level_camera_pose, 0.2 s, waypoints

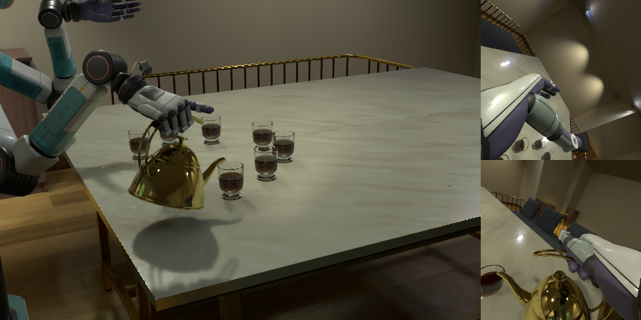R -114 344 1153, 40 91 8, 74 -27 -61, 0, tips 54 100 78, 21 31 62, 5 27 57, -11 24 49, -26 27 51. L -347 102 1799, 85 -17 -50, -52 -12 -85, 93, tips 15 10 122, 21 -103 119, 4 -105 123, -13 -106 119, -28 -101 98. Camera 521, -1 32 95, 100 3 0
R472586538540591508574473439000t500500500i500500500m500500500r500500500l500500500 L413525700585483450448488415093t500500500i500500500m500500500r500500500l500500500

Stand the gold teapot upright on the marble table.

R471585538539592508575473439000i501502497m500503498r499503498l499500498 L413525700585483451448488415093
